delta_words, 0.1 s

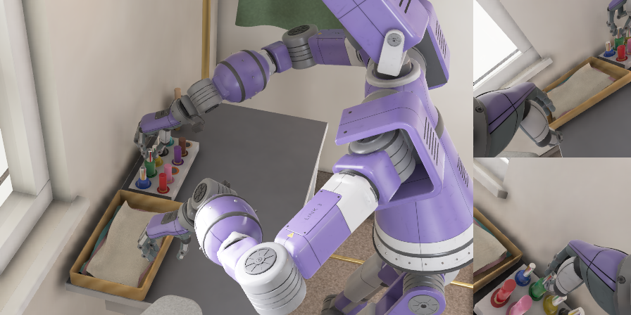R -172 1183 1464, -17 99 1, -98 -17 4, 7, tips 15 34 124, 24 55 126, 6 56 125, -10 43 56. L -100 1162 1100, 0 100 1, 97 1 -25, 42, tips 15 -18 124, 21 -75 125, 4 -75 125, -12 -76 122. Base. Camera 1281, 3 63 78, 100 -4 0

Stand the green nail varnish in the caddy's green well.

R down 2 close 7t502512496i498494498m500495498r500499501 L open 1t500500501i500500501m500500500r500500500 B500500500
